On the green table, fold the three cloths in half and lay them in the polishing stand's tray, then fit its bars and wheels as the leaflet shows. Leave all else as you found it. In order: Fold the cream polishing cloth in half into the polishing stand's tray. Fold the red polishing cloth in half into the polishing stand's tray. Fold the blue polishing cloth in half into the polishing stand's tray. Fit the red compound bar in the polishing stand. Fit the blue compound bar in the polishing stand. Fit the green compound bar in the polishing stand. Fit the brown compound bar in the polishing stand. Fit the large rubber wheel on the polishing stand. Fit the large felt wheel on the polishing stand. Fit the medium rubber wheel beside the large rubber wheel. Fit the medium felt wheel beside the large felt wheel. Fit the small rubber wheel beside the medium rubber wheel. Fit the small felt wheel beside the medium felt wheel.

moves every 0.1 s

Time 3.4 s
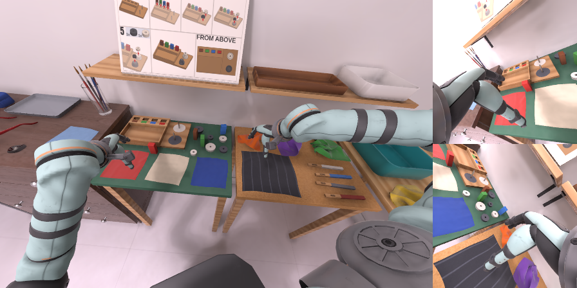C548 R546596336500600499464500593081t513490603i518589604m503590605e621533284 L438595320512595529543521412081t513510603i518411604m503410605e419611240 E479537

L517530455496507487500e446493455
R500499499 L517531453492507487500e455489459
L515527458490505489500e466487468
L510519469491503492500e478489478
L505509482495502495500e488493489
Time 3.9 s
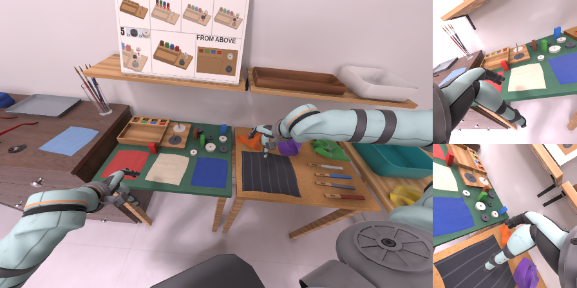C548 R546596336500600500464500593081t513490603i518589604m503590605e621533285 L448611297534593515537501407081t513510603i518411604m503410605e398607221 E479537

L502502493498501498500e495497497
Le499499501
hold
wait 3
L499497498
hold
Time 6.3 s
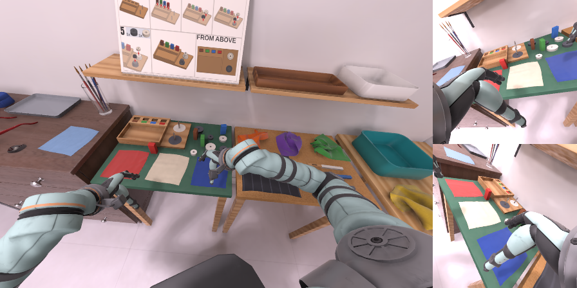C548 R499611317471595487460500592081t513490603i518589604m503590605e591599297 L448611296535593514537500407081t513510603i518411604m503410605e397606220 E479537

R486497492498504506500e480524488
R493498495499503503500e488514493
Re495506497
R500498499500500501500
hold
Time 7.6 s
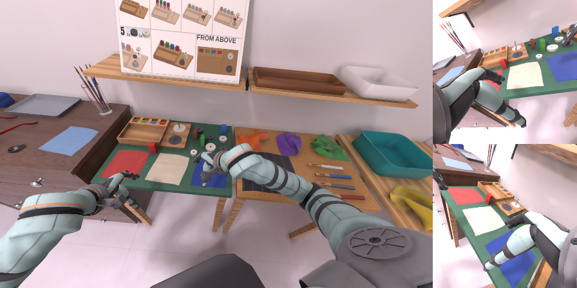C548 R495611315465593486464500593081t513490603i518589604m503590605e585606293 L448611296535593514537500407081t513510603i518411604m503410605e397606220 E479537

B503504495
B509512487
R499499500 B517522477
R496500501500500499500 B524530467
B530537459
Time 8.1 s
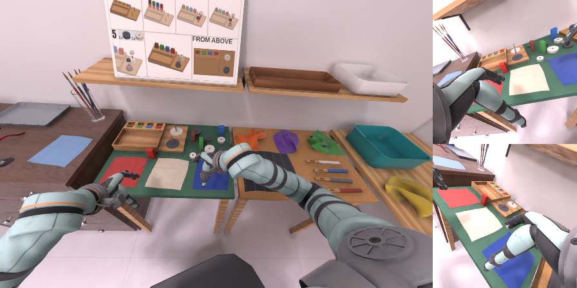C548 R494611315465593486464500593081t513490603i518589604m503590605e585606295 L447611297535593514537500407081t513510603i518411604m503410605e398606218 E479537

B535543453
B538547449
B540548446
B541549445
R501498499 B540548446
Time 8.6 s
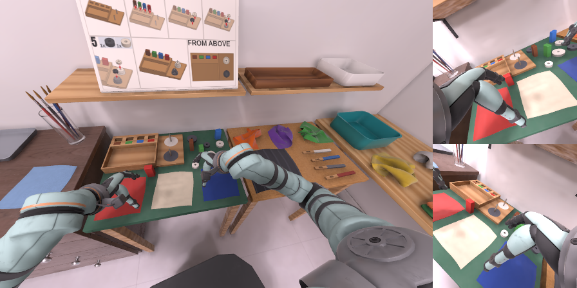C548 R495611315465593486464500593081t513490603i518589604m503590605e586606294 L448611296535593514537500407081t513510603i518411604m503410605e400606217 E479537

B537545450
B533541455
B528534462
B522527470
B514519480
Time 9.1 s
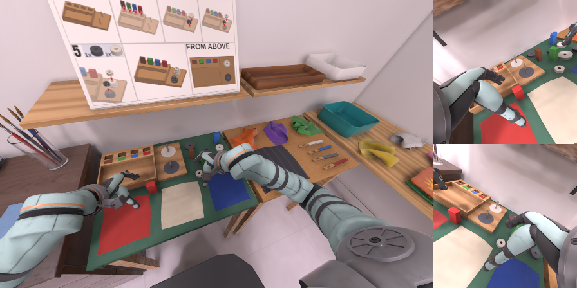C548 R496610314465593486464500593081t513490603i518589604m503590605e586606293 L449611296535593514536500407081t513510603i518411604m503410605e398605220 E479537

B507510490
hold
hold
hold
hold
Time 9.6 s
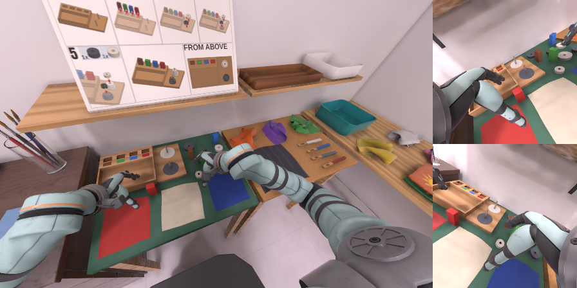C548 R495610315465593486464500593081t513490603i518589604m503590605e584606294 L448610296535593514536500407081t513510603i518411604m503410605e396606220 E479537

hold
hold
hold
hold
E503500
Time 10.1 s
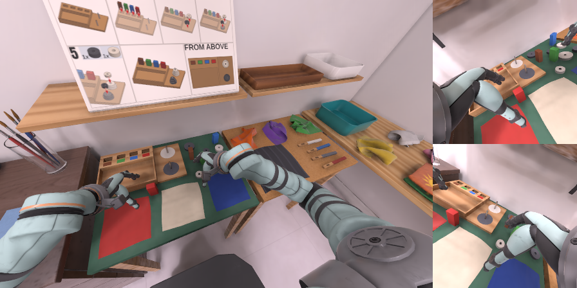C548 R495610315465593486464500593081t513490603i518589604m503590605e585606293 L448611296535593514536500407081t513510603i518411604m503410605e396606220 E479537

E521500
E548500
E571500
E577500
E559500
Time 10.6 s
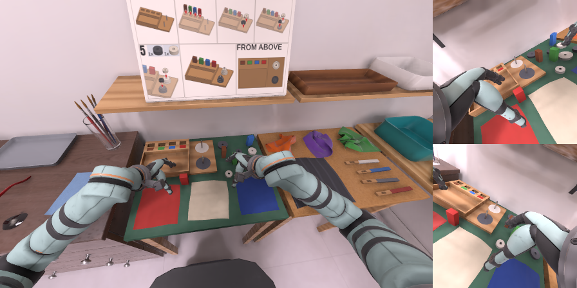C549 R517610314463593495488500599081t513490603i518589604m503590605e599606271 L467610308537593505512500401081t513510603i518411604m503410605e398605246 E493537

hold
hold
hold
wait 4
Lm500501500
Li498500500m500516499
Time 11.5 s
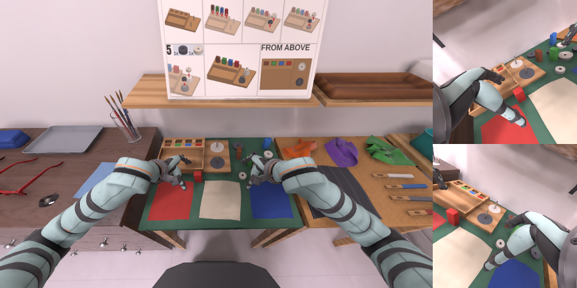C549 R527610312463593500499500600081t513490603i518589604m503590605e603606260 L476610311538593500501500400081t513510603i518411604m503411605e401605258 E500537

Li497500500m500537488
Li496500500m501548468
Li497500500m502537463
Li498500500m502518471
Lm501505487
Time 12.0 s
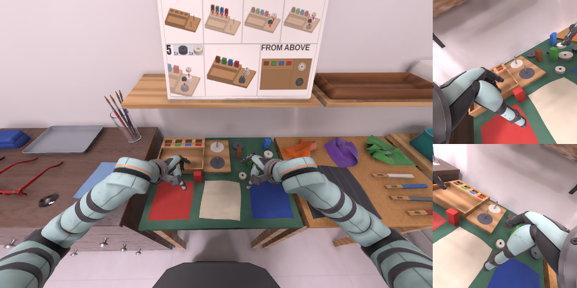C549 R527610312463593500499500600081t513490603i518589604m503590605e603606260 L476610311538593500501500400061t513510603i514411604m505462570e401605258 E500537

Lm500502494
Lm500500496
Rm500498500
Ri498500500m500484499
Ri496500500m500463488
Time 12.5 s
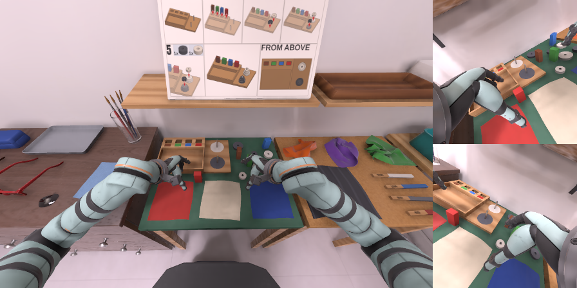C549 R527610312463593500499500600081t513490603i518589604m503589605e603606260 L476610311538593500501500400061t513511603i513411604m505463563e401605258 E500537

Ri496500500m501453468
Ri497500500m502463463
Rm502482471
Rm501495487
Rm500498494
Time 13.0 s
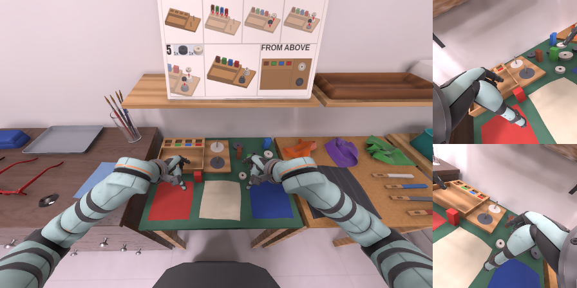C549 R527610312463593500499500600061t513489603i513589604m505537567e603606260 L476610311538593500501500400061t513511603i513411604m505463563e401605258 E500537

Rm500500496 Li500501500
R499500498t500506501i499495501 L503500498t500494501i500506501
R498503495t500511501i499489501 L508503496t500489501i500511501
R497506493500501500500t500512501i500488501 L511506494500501500500t500488501i500514501
R497507492t500513500i500487500 L513507493t500487500i500514500
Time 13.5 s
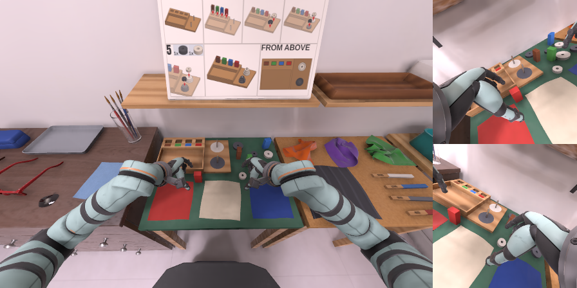C549 R526612310463593500500500600047t513499605i513579605m505537563e603607258 L479612310538593500500500400046t513501605i513422605m505463563e403607258 E500537

R497509491500501500500t500512500i500489500 L513508493500501500500t500488500i500506500
R497510492500501500500t500507500i500493500m500500499 L513510494500501500500t500494500i500505500
R496511492500501500500t501522498i502479498m500500497 L514512494500501500500t500498500i500501500
R496513492500502500500t500503500i500497500m500499500 L514513494500502500500t500489499i500513499m500500498
R496514493t501518497i502483497m500500499 L512513494t500499500i500502500m500500499
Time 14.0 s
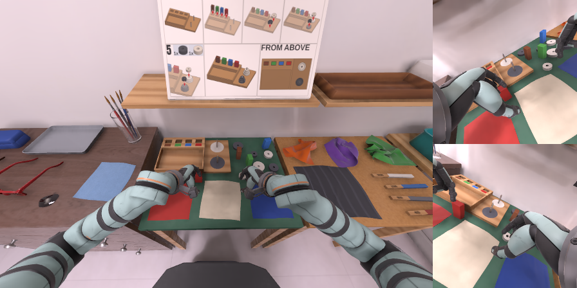C549 R524618306462593500502500600021t513516604i514561605m505537561e601611253 L486618307537593499499500400033t513492605i513430605m505463563e409611256 E500537

R496514494501501500500t499493501i499509501m500500501 L511513494500501500500t500489499i500512499
R496514494m500500501 L510514495500501500500t500503500i500496500m500500501
R496515496500501500500t499489501 L509515496t500502500
R495515497 L507516497500501500500
R496515497500501500500 L507515497
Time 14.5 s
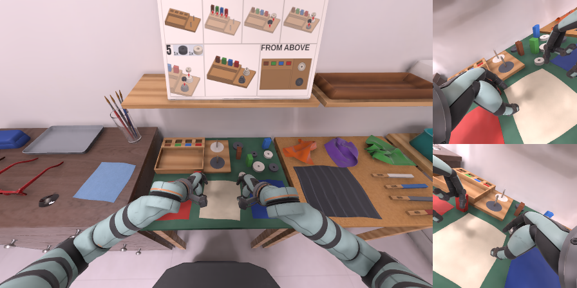C549 R522628304462593502504500600028t512512605i513568606m505536562e599615248 L492628305537593498496500400027t513488604i513433605m505463562e411615253 E500537

R497515497 L506515498501501500500
R497515497500501500500 L505515497
R497514498 L503513498500501500500
R498512498 L503512498
R499508498 L501508499
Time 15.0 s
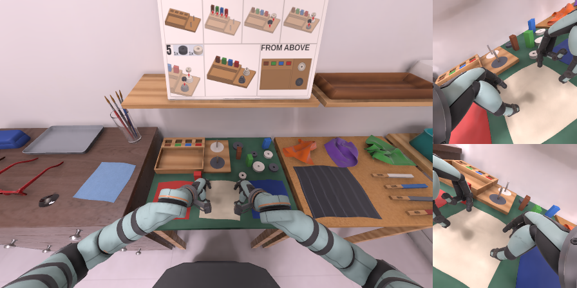C549 R520636303462593502505500600029t512511605i513568606m505536562e599616244 L495637304537593498495500400028t513489604i513433605m505463563e412617250 E500537

L500502499
hold
hold
R500499499 L500499499
R500502499 L500502499
R500503500 L500504499
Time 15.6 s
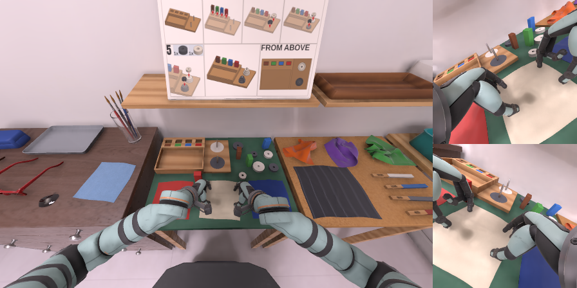C549 R520638303462593502505500600029t512511605i513568606m505536562e599617243 L495638304537593498495500400028t513489604i513433605m505463563e412617250 E500537

R500502500 L500503499
R500502499 L500502500
L500501500
L500501499
L500501499
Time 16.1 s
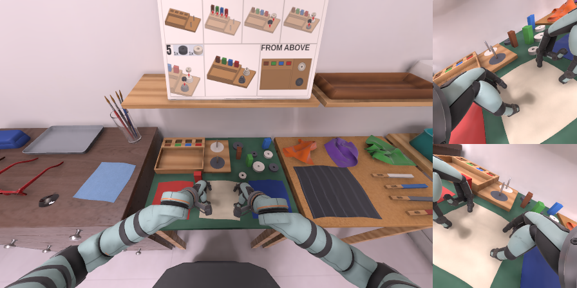C549 R520639303462593502505500600029t512511605i513568606m505536562e599617242 L495640304537593498495500400028t513489604i513433605m505463563e412617249 E500537

R500500499 L500501499
hold
L500501499
hold
R499500500
L500500499t499501500
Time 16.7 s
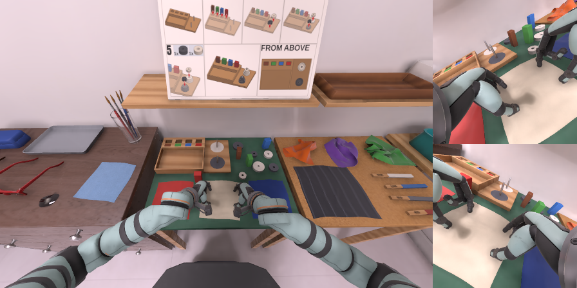C549 R520640303462593502505500600029t512511605i513568606m505536562e599617242 L495641304537593498495500400028t513488604i513433605m505463563e412617249 E500537

R500499499
Lt499502501
R500499499
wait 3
R500500500499501500500 L500501499499500500500
R500501500498501500500 L500502500t498503500
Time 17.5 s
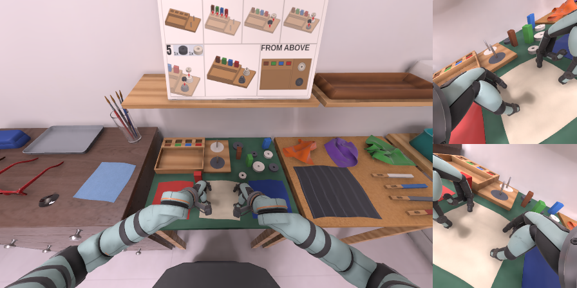C549 R520640303462593502506501600029t512511605i513568606m505536562e599617242 L495640304537593497495499400027t513488605i513433605m505463563e412617249 E500537

R500501501498500500500 L500501500498500499500
R500502501498500500500 L500502500t498503499
L500502500499500500500
Ri499501500 Lt500500499i499499501
Lt501499500
hold
Lt501499500
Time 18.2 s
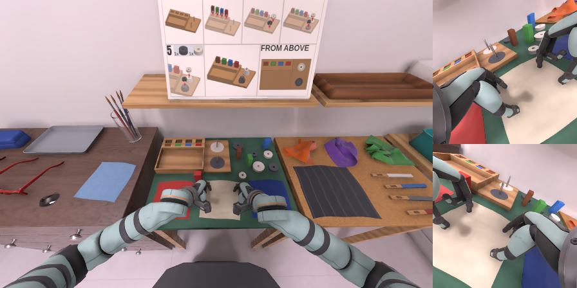C548 R520640304462593500506502600029t512510605i513567605m505536562e598617244 L495640305538592496494498400029t513489604i513433605m505463563e412617250 E500537

Li498498500
Lt500499500
hold
Ri499502500 L500502499
hold
L500502500i499498500
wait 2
Li499497500
R500502499500500499500 L500502499501500500500
R500502499502500499500i498503500 L500502499502500500500
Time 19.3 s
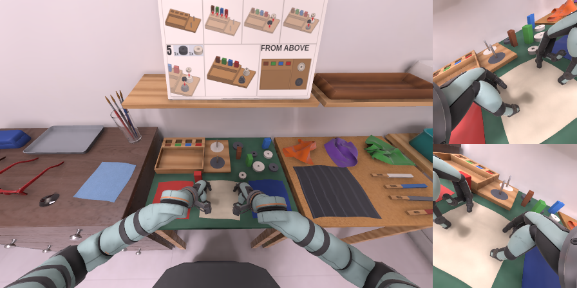C549 R520641304463593501506501600029t512510605i513567605m505536562e598617243 L495640305538592497494499400028t513489604i512433605m505463563e412617250 E500537

hold
Rt500501500
L500502500
Ri500501499
hold
Li500496501
hold
R499501500i501499501
Rt500504500i501496501 Lt500497500i500502500
Rt500505500i501494501 Lt500495500i500505499
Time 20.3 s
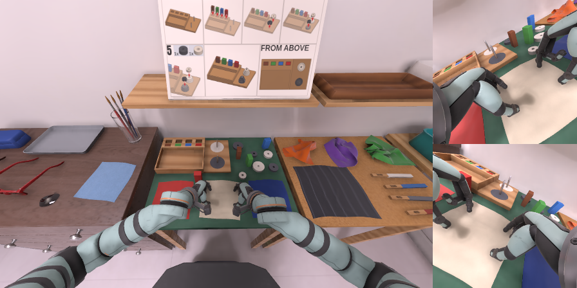C548 R520641304463593501506501600029t513511604i512569605m505536562e598617243 L495640305538592498494500400028t513489604i513433606m505463563e412617249 E500537

Li500506499
Ri500495500 Lt500495500
R499502499t500505500i500495500 L500501499
Ri500495500
Lt500495500i500505500
R499501499t500505500
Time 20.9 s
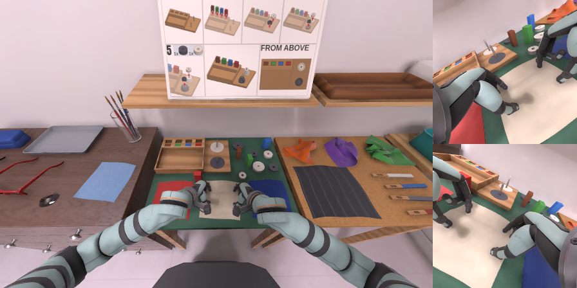C549 R520640304463593502506500600026t513513605i512567606m505536562e598617243 L495640305538592497494499400023t513485605i513436605m505463563e412617249 E500537

Li500505500
Rt499505500i500494500 L500502499t500495500i500505500
Rt499505500i500494500 Lt499495500i500506500
Rt499505500i500493500
Rt500506499i501492499 Lt499495500i500507500
R500502500t500507499i501491499 Lt499494499i500508499
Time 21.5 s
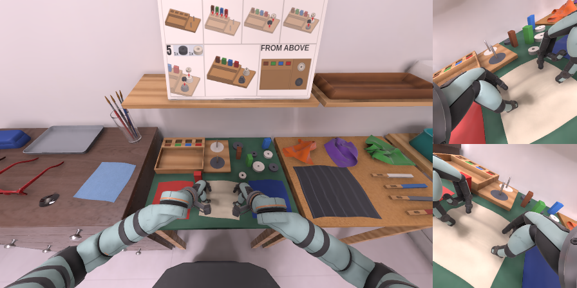C549 R520640304463593502506500600021t513516605i512563606m505536562e598617243 L495640305538592498494500400018t513481605i513437606m505463563e412617249 E500537

L500502499i500509499
Ri500494500 Lt500495500i500510499
R500501500i500495500 L500501498i500509499
Ri500495500 Lt500497500i500510499
Rt499505500i500494500 L501502498t500496500i501509499
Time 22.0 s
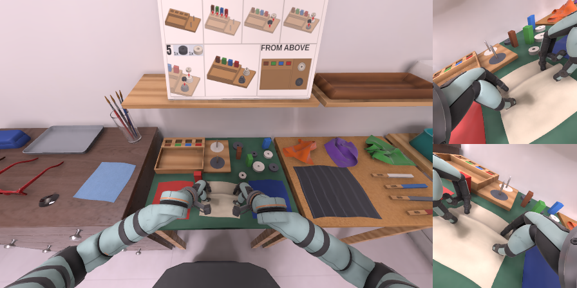C549 R520640304463593502506500600012t513521604i513555606m505536562e598617243 L495640305538592498494500400010t513475605i513441606m505463563e412617249 E500537

Ri500494500 Lt500495500i501509499
R500501498t499504500i500493499 Li501510499
R500501498t500504500i501491499 Lt500495500
Rt500505500i501490499 Lt500495500i501511499
Lt500495500i501512499
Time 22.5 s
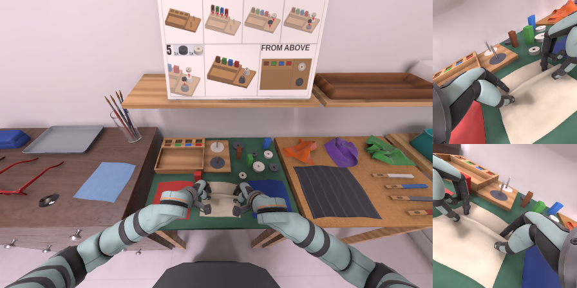C549 R520640304463593502506500600006t513526604i513553607m505536562e598617242 L495640305538592498495500400003t513469605i513443607m505463563e412617249 E500537

Rt500504500i501489498 L501502497t500495500i501513499
Rt500505500i501489498 Lt499495500i501515497
Lt499495500
Rt500505500i501493498 L500501498t500495499
Rt500502499i501497499 Lt502482492i505524490m500500498
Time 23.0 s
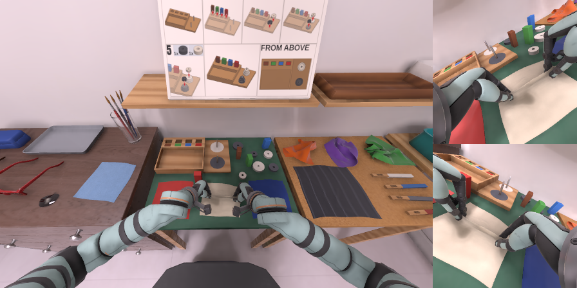C549 R520640303463593502506500600000t513531605i514543606m505536562e598617243 L495640305538592498494500400000t513463605i513452607m505463563e412617249 E500537

R500502499t502519492i504480491m500500498 Lt504466481i508538477m500500497
Rt504533482i507467479m500500497 Lt506457471i511545466
R499501499t506541473i510461468 L500502499m500500497
Rm500500497 Lm500500497
Rm500500497
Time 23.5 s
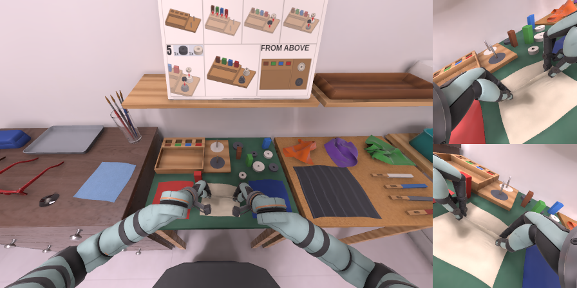C549 R520641304463593502506500600000t513532604i514542605m505536560e598617243 L495640305538592497494499400000t513462605i513452607m505463559e412617249 E500537

R501501500t506539474 Lm500500497
Rm500500497
Lm500500498
Ri510461469m500500497 L500501500i511546465m500500498
R500501500 Lm500500498
Rm500500498 Lm500500498
Rm500501498 Lm500499498
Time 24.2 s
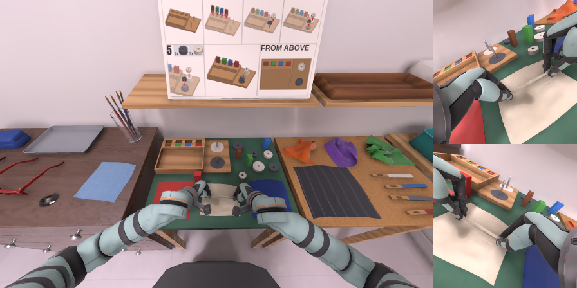C549 R520641304463593502506500600000t513533604i514542605m505537554e598617243 L495640305538592497494499400000t513462605i513452607m505463554e412617249 E500537

hold
L500502500
hold
hold
L500501500i511546465
R500502500
Ri510461469
R500501500
hold
Li511546465
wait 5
R500498500 L500498500
R501494500 L500495500
R501490499t505536477i509463472 L501492500t506461474i510545468
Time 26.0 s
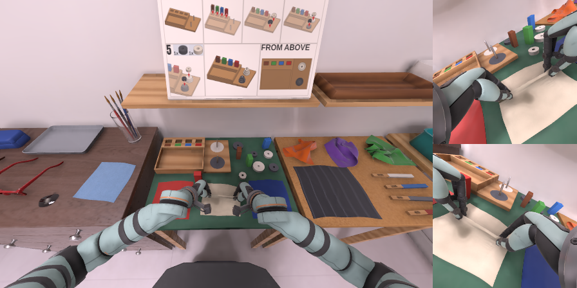C549 R520640303463593502506501600000t513533604i514542605m505538553e598617242 L495640305538592497494499400000t513461605i513451607m505462553e412617249 E500537

R500489498t504530483i507468479m500501499 L501489499501500501500t504468481i508540476m500500499
R500488498t503524489i506474486 L500488498t503474488i506533483
R500488499t502519492i504478489 L499488499t502479491i505529487
R500487500 L500487500
R500486500 L500487500
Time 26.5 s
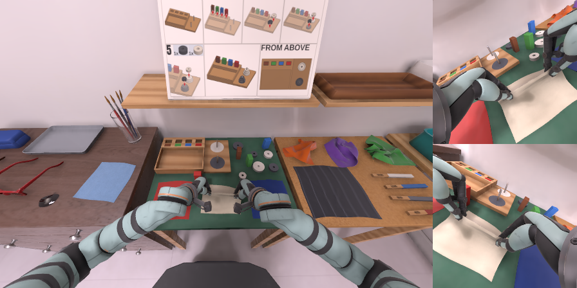C549 R520633303463593502506500600000t513532604i514542605m505538552e597617244 L495633305537593498494500400000t513462605i514452607m505462552e413617251 E500537

R500487499500499500500 L500487499m500500501
R499486499m500499501 L500486499500499500500
R499486499 L499486499
R499486500501499500500e500497509 L499486500
R499486501 L499486500500499500500
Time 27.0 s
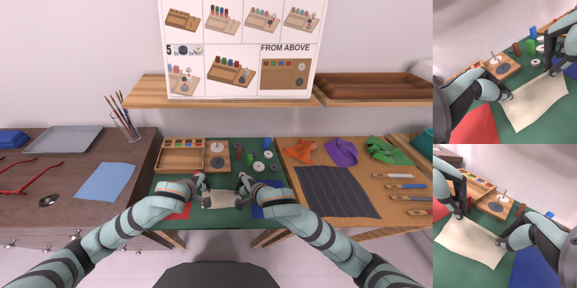C549 R520626303463593502504500600000t513532604i514542605m505538553e596617247 L495626305537593498495500400000t513462605i514452607m505462553e415616253 E500537

R499487501500499500500 L498487500
R498487500 L498488500
R498488500500499500500 L499487499501499500500
R498488501 L499488499
R499489501 L499489500500499500500
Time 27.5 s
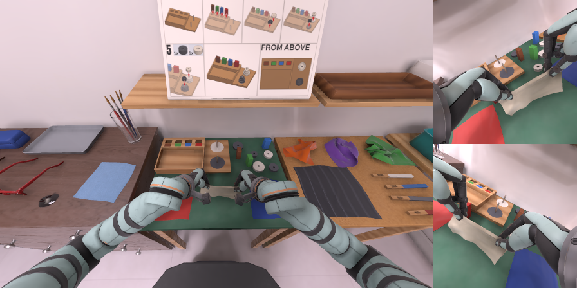C549 R519620304463593501503500600000t513532604i514542605m505538553e594616252 L494620305537593499497500400000t513462605i514452607m505462553e417616255 E500537

R499490501500499500500 L498490500e501496507
R498491501 L498491500
hold
L500498499
hold
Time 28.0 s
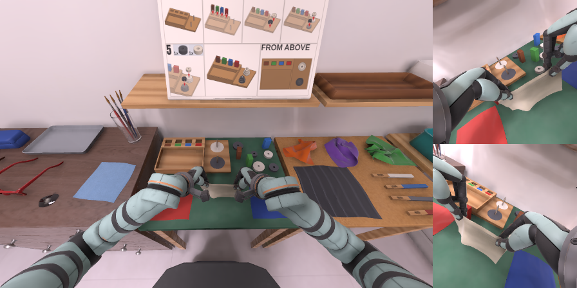C549 R519617305463593501502500600000t513532604i514542605m505538553e593615254 L493617305537593499498500400000t513462605i514452607m505462553e417615257 E500537

hold
hold
hold
R500498499
L500498499
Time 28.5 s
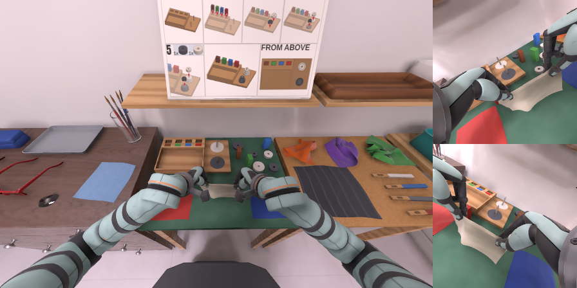C549 R519617305463593501502500600000t513532604i514542605m505538553e593615254 L493618305537593499498500400000t513462605i514452607m505462553e417615257 E500537

hold
hold
R495495500 L495495500
R490491502 L490491502
R487489503 L487489503
R486489503 L485488503
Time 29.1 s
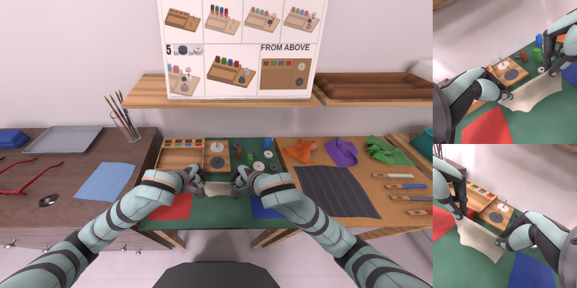C549 R515615306463593501502500600000t513532604i514542605m505538553e588616258 L490615306537593499498500400000t513462605i514452607m505462553e414614258 E500537

R485488503 L485488504500499500500
R484488504 L484489504
R483489505 L483489505
R482490505 L482490505
R481492506 L481491506
